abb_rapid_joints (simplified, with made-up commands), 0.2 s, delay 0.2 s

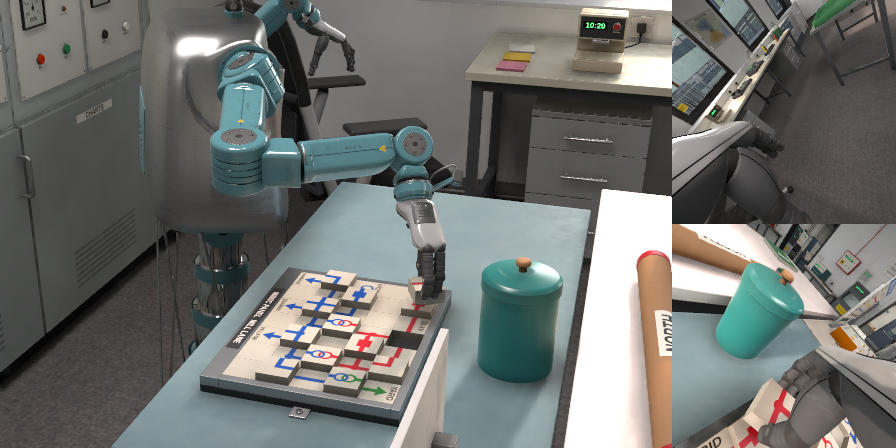R joints 121 111 -116 111 44 -96 95, 265 -656 87, 0 0 -100, -9 -100 0, 44, tips 15 14 124, 21 73 125, 4 73 125. L joints 2 60 34 137 60 -106 37, 353 422 181, 0 0 -100, -97 -26 0, 96, tips 15 12 123, 21 -106 124, 4 -106 125. Torso joints 373. Base. Camera -210 -1995 789, 21 90 -39, 97 -23 1
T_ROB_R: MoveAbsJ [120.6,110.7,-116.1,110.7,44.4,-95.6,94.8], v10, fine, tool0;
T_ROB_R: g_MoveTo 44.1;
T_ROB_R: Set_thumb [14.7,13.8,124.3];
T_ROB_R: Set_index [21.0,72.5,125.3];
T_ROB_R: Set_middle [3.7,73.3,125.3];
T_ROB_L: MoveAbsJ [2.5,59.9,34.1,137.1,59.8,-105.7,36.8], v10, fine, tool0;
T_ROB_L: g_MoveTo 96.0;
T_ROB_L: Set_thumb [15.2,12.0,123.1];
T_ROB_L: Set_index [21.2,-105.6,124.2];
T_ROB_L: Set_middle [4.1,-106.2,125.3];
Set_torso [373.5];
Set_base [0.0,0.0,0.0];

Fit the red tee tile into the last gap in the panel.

T_ROB_R: MoveAbsJ [120.1,110.9,-114.4,100.0,44.9,-99.5,100.6], v300, fine, tool0;
T_ROB_R: g_MoveTo 29.2;
T_ROB_R: Set_thumb [17.2,48.9,115.1];
T_ROB_R: Set_index [20.0,50.1,119.1];
T_ROB_R: Set_middle [4.1,60.8,121.7];
T_ROB_L: MoveAbsJ [2.7,60.1,34.1,137.1,60.1,-105.8,36.9], v10, fine, tool0;
Set_torso [372.1];
Set_base [0.0,0.1,0.0];
